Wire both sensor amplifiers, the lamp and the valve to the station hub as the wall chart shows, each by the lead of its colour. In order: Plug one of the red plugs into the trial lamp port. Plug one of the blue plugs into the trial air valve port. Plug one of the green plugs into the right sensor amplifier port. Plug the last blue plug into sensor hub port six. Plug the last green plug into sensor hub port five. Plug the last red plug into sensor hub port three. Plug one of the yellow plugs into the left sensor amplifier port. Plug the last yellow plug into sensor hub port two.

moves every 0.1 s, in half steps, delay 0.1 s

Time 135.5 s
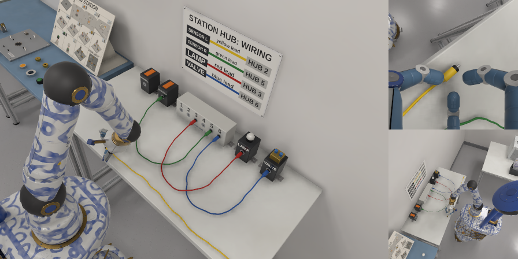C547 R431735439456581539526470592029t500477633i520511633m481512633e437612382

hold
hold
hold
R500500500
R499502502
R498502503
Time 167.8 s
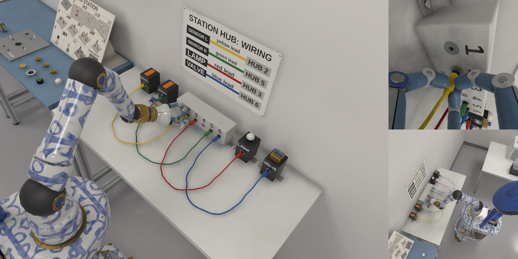C547 R502732481581543541557424468009t500486631i508505632m489508632e435634419

R511500508501494496500
R513502509t499518486i493495496m519480476
R515500510
R513500512
R510500510
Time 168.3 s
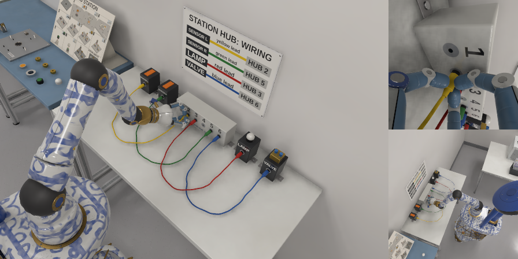C547 R503732481580541543556423470009t500485631i508505632m489508632e437635419

hold
hold
R507500505
R503500500
R498500496
R495500494t499514490i495497498m517486482
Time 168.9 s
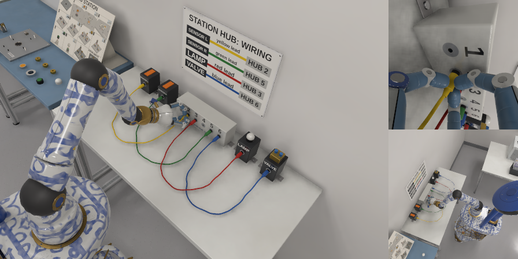C547 R503732481580541544556423470009t500485631i508505632m489508632e437635419

Rt500505497i498499499m506494495
Rt500499500i500500499m499500500
R496500495t500498500i501501500m498500500
Rt500497500i502501500m497500500
Rt500497499i503502500m497501499
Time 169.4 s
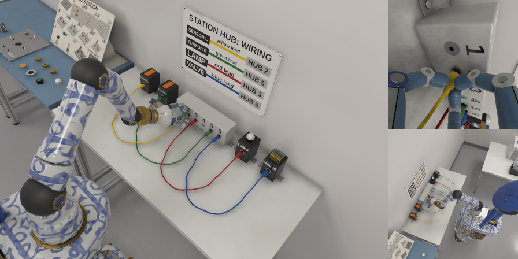C547 R503732481580541544556423469011t500484632i509505632m488509633e436634419

Rt500497499i503502500m497501499
Rt500499500i505503500m498501500
Ri505502501
Rm499500501
Rt500500501
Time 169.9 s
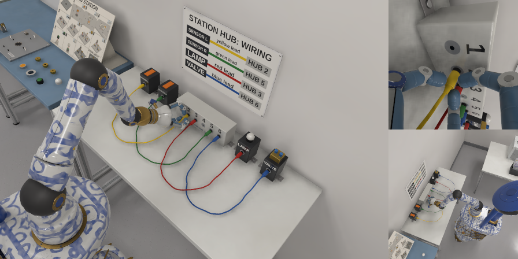C547 R503732481580541544556423469019t500481632i515508632m485510632e436634418

R498496499i501501500
R494492498
R486482495
R479472488t500498500i503501500m497501500
R477462474502500501500t500496500i504502500m495502500
R482452463504502505500
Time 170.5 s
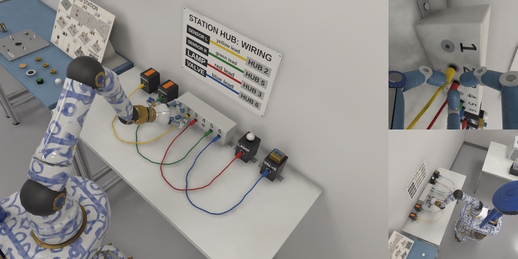C547 R500728479580541544556423469021t500481633i516509632m484510633e434631416

R498448444506504509500
R515450427509504511500t500498500i502501500
R534452414512506514500t500493500i506504500m494503500
R548454409516506516500t500489502i511506503m490506503
R553456405516506519500t500487507i512507507m488507507
